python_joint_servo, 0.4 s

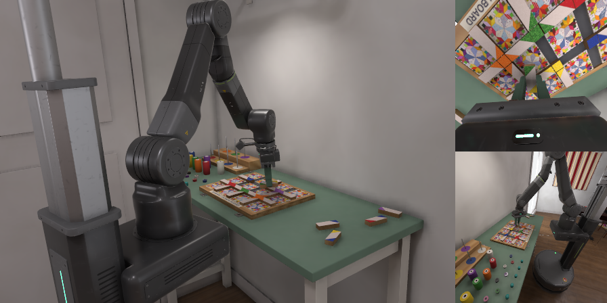R joints -9 44 99 -1 31 -121, 527 3 62, 10 1 -99, 75 65 8, 21. Torso joints 475. Base. Camera -456 -707 478, 72 66 -24, 66 -75 -6
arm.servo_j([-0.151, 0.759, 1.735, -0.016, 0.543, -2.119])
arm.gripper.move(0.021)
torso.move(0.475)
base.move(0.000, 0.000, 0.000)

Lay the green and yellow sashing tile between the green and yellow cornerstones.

arm.servo_j([-0.252, 0.784, 1.697, 0.088, 0.543, -2.629])
arm.gripper.move(0.000)
